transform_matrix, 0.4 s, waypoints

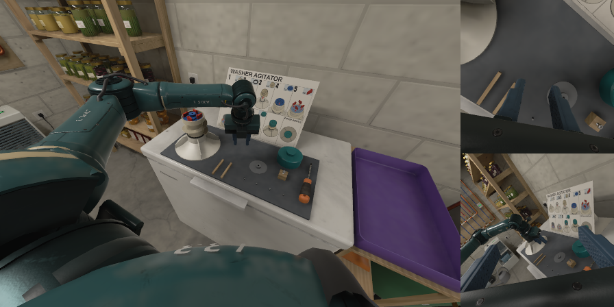R 402 -224 1223, 50 86 -7, 80 -49 -35, 110. L 526 219 969, 24 8 -97, 40 -91 2, 34. Camera 102 39 1351, 63 34 -70, 47 -88 0
right matrix: 0.339 0.795 0.503 0.402 -0.126 -0.492 0.862 -0.224 0.933 -0.355 -0.067 1.223; gripper: 0.110
left matrix: 0.883 0.405 0.238 0.526 0.397 -0.914 0.084 0.219 0.252 0.020 -0.968 0.969; gripper: 0.034

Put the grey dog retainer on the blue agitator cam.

right matrix: 0.338 0.795 0.503 0.402 -0.126 -0.492 0.862 -0.224 0.933 -0.355 -0.066 1.223
left matrix: 0.943 0.116 0.311 0.528 0.109 -0.993 0.040 0.142 0.314 -0.003 -0.950 0.911
